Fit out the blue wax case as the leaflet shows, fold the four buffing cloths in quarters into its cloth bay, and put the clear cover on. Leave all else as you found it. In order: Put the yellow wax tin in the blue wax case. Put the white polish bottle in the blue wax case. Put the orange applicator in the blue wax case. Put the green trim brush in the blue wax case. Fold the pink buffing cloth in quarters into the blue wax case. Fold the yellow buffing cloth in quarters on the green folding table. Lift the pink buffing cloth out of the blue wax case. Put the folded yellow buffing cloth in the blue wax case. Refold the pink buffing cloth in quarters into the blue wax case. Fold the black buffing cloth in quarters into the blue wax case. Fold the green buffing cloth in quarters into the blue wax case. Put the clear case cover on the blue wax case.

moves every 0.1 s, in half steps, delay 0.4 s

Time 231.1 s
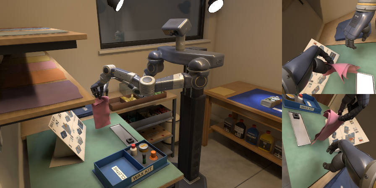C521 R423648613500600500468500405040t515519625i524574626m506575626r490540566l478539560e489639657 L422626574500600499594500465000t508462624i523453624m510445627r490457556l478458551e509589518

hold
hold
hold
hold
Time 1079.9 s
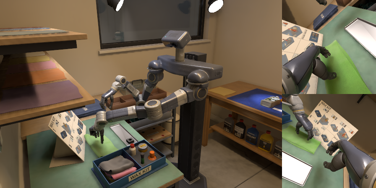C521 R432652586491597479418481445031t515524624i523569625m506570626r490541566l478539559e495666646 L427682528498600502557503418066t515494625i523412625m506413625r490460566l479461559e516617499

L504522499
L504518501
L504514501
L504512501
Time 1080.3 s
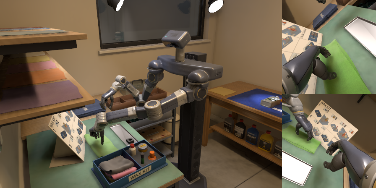C521 R432653586492597479418481445031t515524624i523569625m506570626r490541566l478539559e495666646 L427686528498600502557503418066t515494625i523412625m506413625r490460566l479461559e516619500

L504508499
L504504499
L504504499
hold
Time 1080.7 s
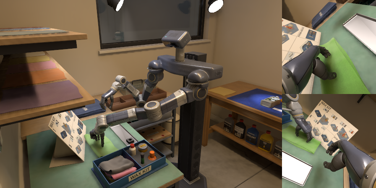C521 R432652586492597479418481445031t515524624i523569625m506570626r490541566l478539559e495666646 L427689528498600502557503418066t515494625i523412625m506413625r490460566l479461559e516621503

hold
Lt500493500i500509500m500508500
Lt500489500i500513500m500512500
Lt500489500i500513500m500512500
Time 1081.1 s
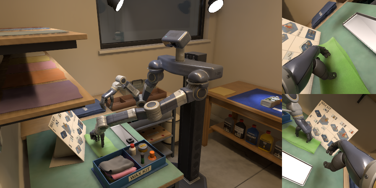C521 R432652586492597479418481445031t515524624i523569625m506570626r490541566l478539559e495666646 L427689528498600502557503418066t515494625i523412625m506413625r490460566l479461559e515621503

Lt500495500i500511500m500512500
Lt500488499i500504500m500505499r500500499l500500499
Lt501474495i499509498m500510496r500500497l500500498
Lt503463491i499514496m499514494l501500497
Lt503468491i499516496m499515495r500500497l501499497
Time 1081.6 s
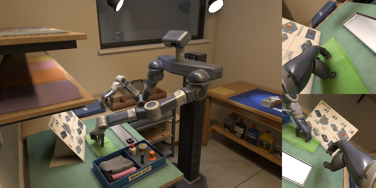C521 R432652585492597479418481445031t515524624i523569625m506570626r490541566l478539559e495666646 L427689527498600502557503418048t515489625i524426625m506425626r490460566l479461559e515621503

Lt502482494i499512497m500511497r500500497
Lt500496499i499507499m500506500l501499498
Lt499501501i500504500m500503501r500500497l500500498
Lt499504503i500503501m500502502l500500498
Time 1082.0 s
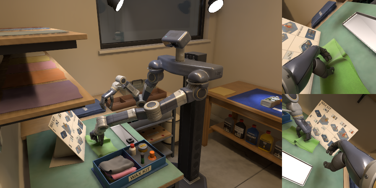C521 R432653586492597479418481445031t515524624i523569625m506570626r490541566l478539559e495666646 L427690528498600502557503418009t517462619i523438623m506438621r490460563l479461557e515622503

Lt499504503r500499497l500500498
L504500501t500500501i500504500m500503500l500499498
Lt501489497i499509498m500508498
Lt501483493i499511496m499510496r500499499l500499499
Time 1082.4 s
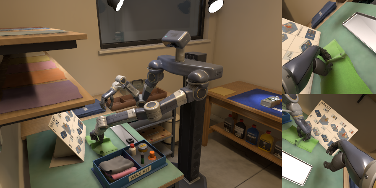C521 R432652586492597479418481445031t515524624i523569625m506570626r490541566l478539559e495666646 L427690528498600502557503418005t517461620i523441623m506441622r490460560l479460554e515622503

Li498511496m499510496r500499499l500499499
Lt501483493m499509496
Lm500509496r500499499
Lt502482493i499511496m500510496r500499499
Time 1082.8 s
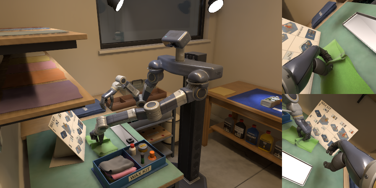C521 R432652586492597479418481445031t515524624i523569625m506570626r490541566l478539559e495666646 L427690528497600502557503418003t516462622i523444624m506444623r490459558l478459552e515622503

L504500499
L504496499r500499499
L506492499t501481492i497511496m500510495
L506486499
L504482499i497511496m499510495
L504480499t502480492
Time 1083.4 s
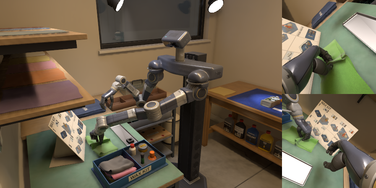C521 R432653586492597479418481445031t515524624i523569625m506570626r490541566l478539559e495666646 L427689528498600502557503418001t516462622i524446624m506446624r490457556l478458551e515621503

L504478501i498512495
L504478501m500510495
L502478498
L502478498
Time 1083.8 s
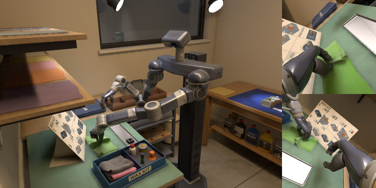C521 R432652586492597479418481445031t515524624i523569625m506570626r490541566l478539559e495666646 L427686528498600502557503418001t516462622i523446625m506447624r490457556l478458551e516620501

L504480501t501479491
hold
hold
hold
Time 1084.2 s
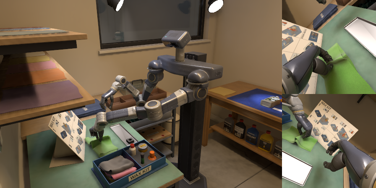C521 R432652586492597479418481445031t515524624i523569625m506570626r490541566l478539559e495666646 L427681528498600502557503418001t516462623i524446625m507447624r490457556l478458551e516618499

L504490499
L504482499
L504472499
L506468499e500480492
L506468499
